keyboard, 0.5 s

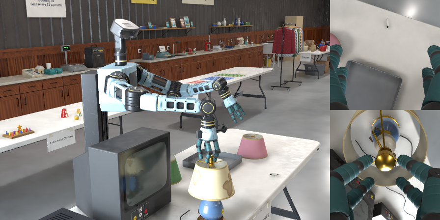R 168 551 1535, 0 100 0, 41 0 -91, 33, tips 19 -24 131, 19 25 131, -19 24 131, -19 -24 131. L 414 527 2131, 51 85 -15, -28 0 -96, 112, tips 19 66 131, 19 -66 131, -19 -66 131, -19 66 131. Base. Camera 857, 0 22 98, 100 2 0

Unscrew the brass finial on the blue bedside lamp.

R> d8 w18 e64
